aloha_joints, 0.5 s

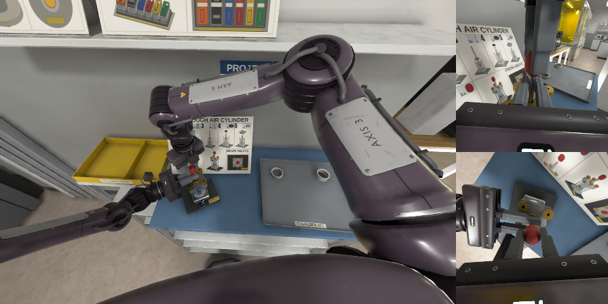R joints 110 -1 -112 83 -71 23 -42, 471 58 233, -1 -1 -100, 59 -81 0, 27. L joints 66 57 -117 102 31 29 -116, 472 55 190, 33 -94 -3, -94 -33 0, 11. Torso joints 846. Base. Camera 133 -12 704, 64 -12 -76, -19 -98 0
[1.143, 1.003, -2.050, 1.779, 0.542, 0.498, -2.029, 0.10, 1.923, -0.021, -1.953, 1.444, -1.232, 0.398, -0.736, 0.24, 0.846, 0.000, 0.000, 0.000]

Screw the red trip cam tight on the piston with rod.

[1.144, 1.004, -2.051, 1.781, 0.539, 0.496, -2.028, 0.00, 1.926, -0.015, -1.954, 1.456, -1.225, 0.391, 0.335, 0.00, 0.847, 0.000, 0.000, 0.000]
